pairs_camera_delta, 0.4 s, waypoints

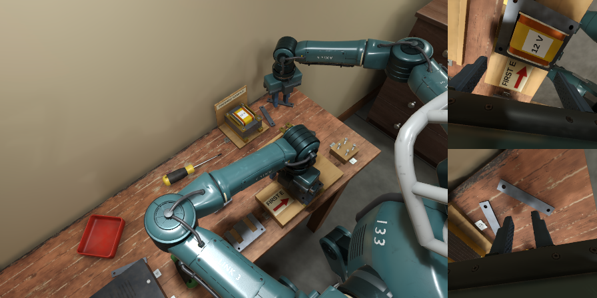R 194 -164 982, 9 55 83, 93 -33 12, 28. L 177 102 766, 9 55 83, 72 54 -43, 104. Base. Camera 787, -9 -54 -84

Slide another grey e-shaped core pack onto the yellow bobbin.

R: position x=+0 y=+0 z=+0 | L: position x=-70 y=+41 z=-41 rotation rx=-3.8 ry=-23.1 rz=-34.7 | base forward=+0 left=+0 turn_left=+0.0
